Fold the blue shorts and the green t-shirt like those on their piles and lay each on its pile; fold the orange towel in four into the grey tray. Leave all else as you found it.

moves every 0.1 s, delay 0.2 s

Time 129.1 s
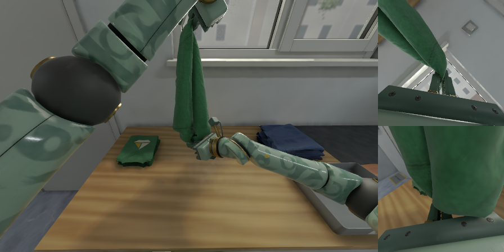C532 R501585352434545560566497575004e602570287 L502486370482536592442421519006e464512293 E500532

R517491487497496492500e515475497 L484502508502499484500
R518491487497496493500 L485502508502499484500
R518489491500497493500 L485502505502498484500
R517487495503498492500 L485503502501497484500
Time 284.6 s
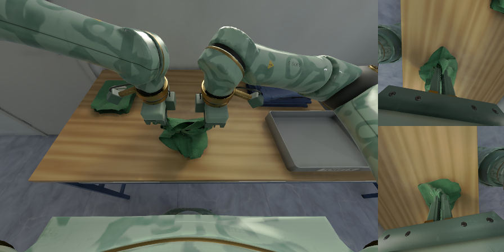C555 R515580311500599514501514401005e586541305 L481580313500599513502487599005e412502295 E500555

R500473531506500500500 L500473531506500500500
R499473531506500500500 L499473531506500500500
R499472530506500500500 L500472530506500500500
R499472527507500500500 L500472527507500500500
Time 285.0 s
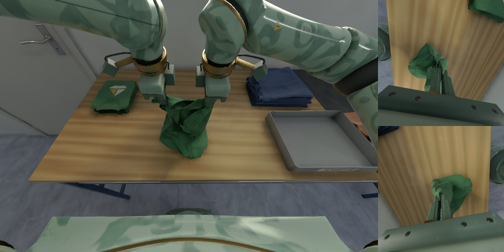C555 R515568324500598521501521402005e586532305 L480568326500598520502480598005e413499294 E500555

R500473524508500500500 L500473524508500500500
R500473523509500500500 L500473523509500500500
R500472523509500500500 L500472523509500500500
R500472522509500500500e496480497 L500472523509500500500
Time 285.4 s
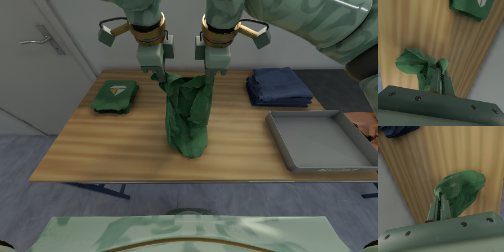C555 R515557336500596529501529404005e584524305 L480557337500596529502471596005e414496293 E500555

R500475521508500501500e497479496 L500475521508500500500
R500484513e499487497 L500484513
R500494504502500500500e500497499
L500499500
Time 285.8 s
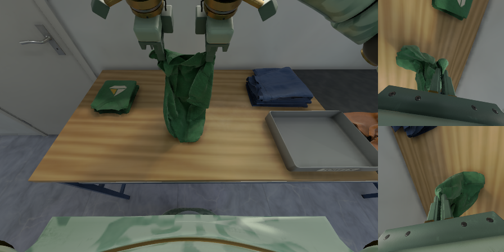C555 R515545346500591541501541409005e582515304 L480545347500591540503460591005e416493292 E500555

hold
hold
hold
hold
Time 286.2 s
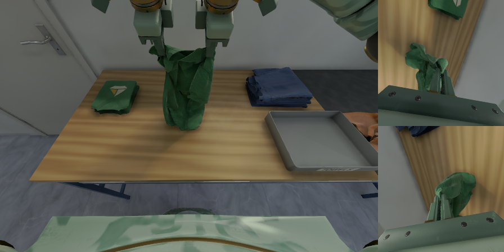C555 R515544347500591542501542409005e582515304 L480544349500591542503458591005e416493292 E500555

R500499499 L500500499
L500500499501500500500
hold
hold
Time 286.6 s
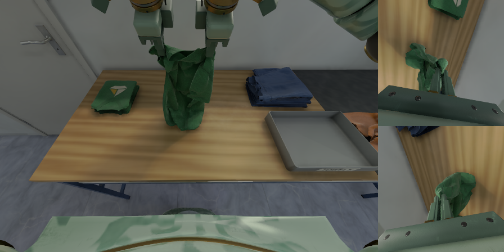C555 R515544347500591542501542409005e582515304 L480545349500591542503458591005e416493292 E500555

L500499499
hold
hold
hold
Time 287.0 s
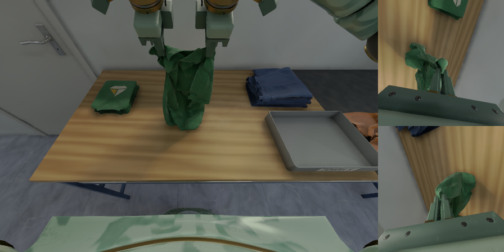C555 R515544347500591542501542409005e582515304 L480545349500591542503458591005e416493292 E500555

hold
hold
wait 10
R500488495503500500500 L500488494503500500500
R501477490507500500500 L500477490507500500500
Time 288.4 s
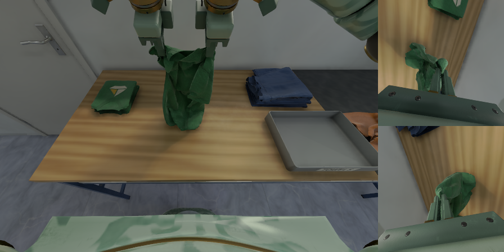C555 R515544347500591542501542409005e582515304 L480545349500591542503458591005e416493292 E500555

R501472486508500500500 L500471486508500500500
R501472486508500500500 L499472486508499500500
R501472488508500500500 L499473488508499500500
R501473488508500500500 L499473489508500500500
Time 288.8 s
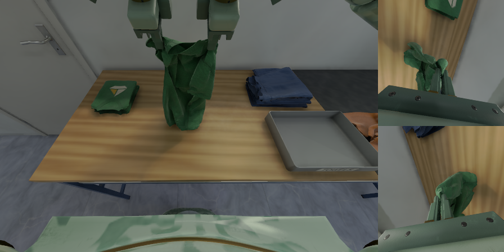C555 R515537344500587549501549413004e583511302 L480537345500587549503451587005e414489288 E500555

R501472488508500500500 L500471488508500501500
R500471487508500500500 L500470487508500501500
R500471487508500500500e502476486 L500471487507500500500
R500471488508500500500 L500471488507500500500e498487482
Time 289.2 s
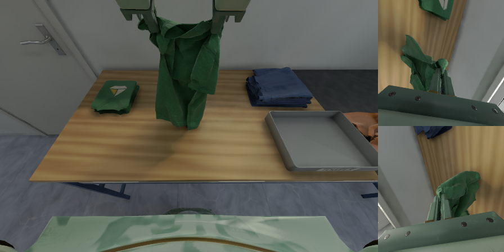C555 R516525339499581559501559419004e585503299 L480525341499581559502441581005e413483282 E500555

R500470488507500500500 L500471488508500500500
R500472488507500500500 L500472489508500500500
R500483492 L500483493505500500500e498497495
R500494498502500500500 L499494497
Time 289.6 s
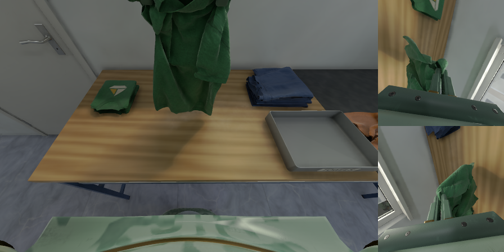C555 R516512334499574568501568426004e585493293 L480512335499574568502432574005e412477274 E500555

L500500501
hold
hold
R500499498
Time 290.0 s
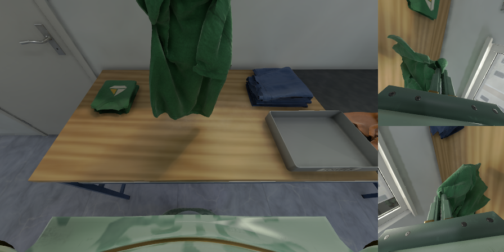C555 R516508332499571571501571429004e585491291 L480508333499571571502429571005e412476273 E500555

hold
hold
hold
hold
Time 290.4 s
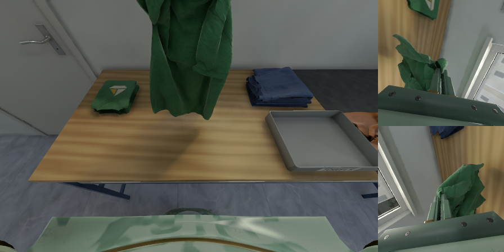C555 R516508332499571571501571429004e585491291 L480508334499571571502429571005e412476273 E500555

hold
hold
hold
hold
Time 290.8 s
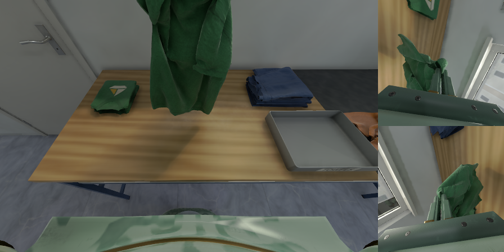C555 R516508332499571571501571429004e585491291 L480508334499571571502429571005e412476273 E500555

hold
hold
hold
hold
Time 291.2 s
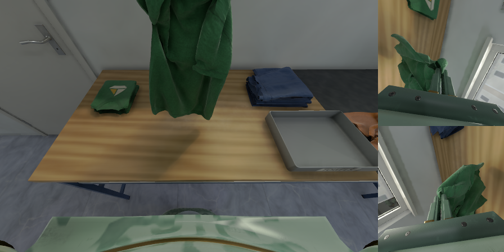C555 R516508332499571571501571429004e585491291 L480508334499571571502429571005e412476273 E500555

hold
hold
hold
hold
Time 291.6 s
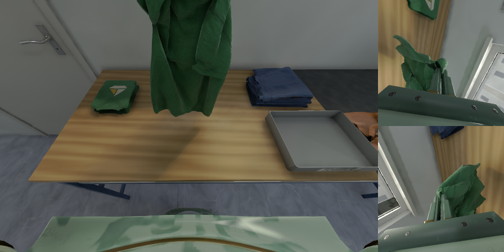C555 R516508332499571571501571429004e585491291 L480508334499571571502429571005e412476273 E500555

hold
hold
hold
hold
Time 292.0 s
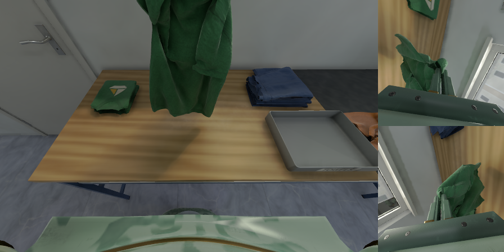C555 R516508332499571571501571429004e585491291 L480508334499571571502429571005e412476273 E500555

hold
hold
hold
hold
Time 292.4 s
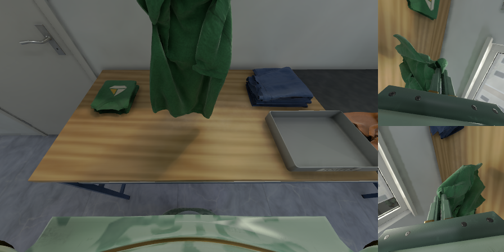C555 R516508332499571571501571429004e585491291 L480508334499571571502429571005e412476273 E500555

hold
hold
B496500500
B487500500
